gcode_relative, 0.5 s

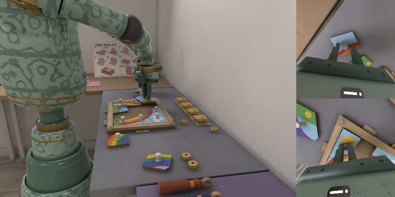R 419 125 50, 0 -1 -100, 67 -74 1, 14. L 433 387 38, 0 -1 -100, 54 -84 1, 36. Base. Camera 266 -912 357, 15 95 -29, 99 -16 -1

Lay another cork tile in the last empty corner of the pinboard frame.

T1 G91 G1 X0.1 Y0.5 Z-8.8 A0.0 B0.0 C0.0 S0.0
T2 G91 G1 X0.2 Y-0.1 Z-8.2
